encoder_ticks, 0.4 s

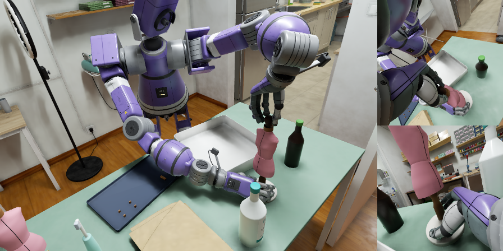R joints 77 -12 -64 41 117 -20 -26, 539 298 32, -23 82 -53, 88 41 24, 65, tips 16 7 124, 21 87 125, 4 87 125, -12 87 121. L joints 147 32 -122 52 131 -115 -151, 542 295 301, 17 4 -99, 96 20 17, 22, tips 17 -27 125, 22 -63 126, 4 -64 125, -12 -58 122. Torso joints 377. Base. Camera 1062 21 661, -83 7 -55, 15 99 -9
2925,1914,1315,2509,3374,1818,1754,65,16,7,124,21,87,125,4,87,125,-12,87,121,3724,2417,656,2644,3535,735,327,22,17,-27,125,22,-63,126,4,-64,125,-12,-58,122,377,0,0,2048

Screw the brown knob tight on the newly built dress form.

2909,1906,1338,2496,3376,1817,1704,66,-2,5,122,21,87,125,4,87,125,-12,87,121,3722,2414,655,2635,3534,732,323,32,15,-23,125,22,-70,125,4,-69,125,-12,-71,122,376,0,0,2048
